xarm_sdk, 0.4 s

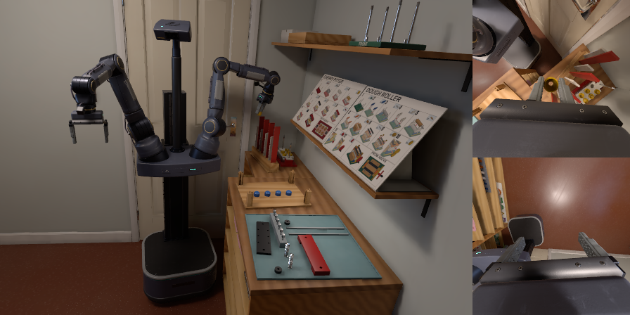R 360 -399 350, 0 0 -100, 0 -100 0, 110. L -23 503 377, -28 -20 -94, -58 82 0, 29. Base. Camera 1639 -189 772, -88 30 -37, 30 95 7
right.set_servo_cartesian([360.1, -399.0, 350.3, -180.0, -0.1, 0.0])
right.set_gripper_position(850)
left.set_servo_cartesian([-22.8, 502.9, 376.6, -179.8, -20.1, -144.7])
left.set_gripper_position(220)
base.move(0.0, 0.0, 0.0)

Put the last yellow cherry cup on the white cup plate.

right.set_servo_cartesian([360.5, -399.1, 350.2, -180.0, 0.0, 0.0])
left.set_servo_cartesian([-22.4, 502.6, 376.8, -179.9, -20.2, -144.7])
left.set_gripper_position(144)
base.move(-68.9, 13.1, 0.0)
